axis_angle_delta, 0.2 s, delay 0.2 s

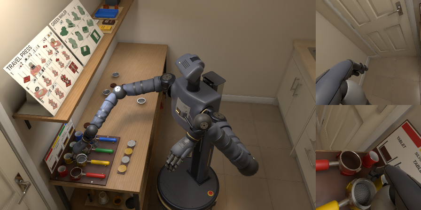R 733 -260 61, 4 -6 -100, 100 0 4, 78, tips 15 0 124, 24 94 125, 6 94 125, -10 40 62, -22 40 56. L 420 351 485, 0 0 -100, -100 0 0, 96, tips 15 12 123, 21 -106 124, 4 -106 125, -13 -107 122, -28 -104 102. Base. Camera 879 898 1440, -41 -63 -66, -84 55 -1

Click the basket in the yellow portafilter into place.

right position: 0.0 0.0 0.1; gripper: 7.9; thumb: 0.0 -0.1 0.0; index: 0.0 0.0 0.0; middle: 0.0 0.0 0.0; ring: 0.0 0.0 0.3; little: 0.0 0.0 0.2
left position: 0.0 0.0 0.0
base: 0.0 0.0 0.0
